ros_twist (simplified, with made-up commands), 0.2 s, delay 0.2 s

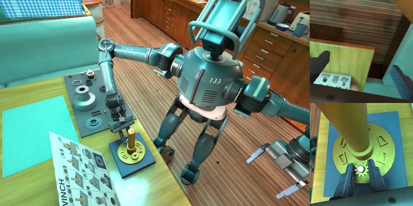R 412 -166 64, 15 55 -82, 97 -25 1, 24. L 317 358 253, 29 -18 -94, 50 86 -1, 110. Base. Camera 751 174 772, -62 -39 -68, -60 80 9

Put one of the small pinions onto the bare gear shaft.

right_twist: {linear: {x: -0.001, y: -0.003, z: -0.013}, angular: {x: 0.00, y: 0.00, z: 0.00}}
right_gripper: {position: 0.000}
left_twist: {linear: {x: 0.000, y: 0.000, z: 0.000}, angular: {x: 0.00, y: 0.00, z: 0.00}}
left_gripper: {position: 0.110}
cmd_vel: {linear: {x: 0.000, y: 0.000}, angular: {z: 0.00}}
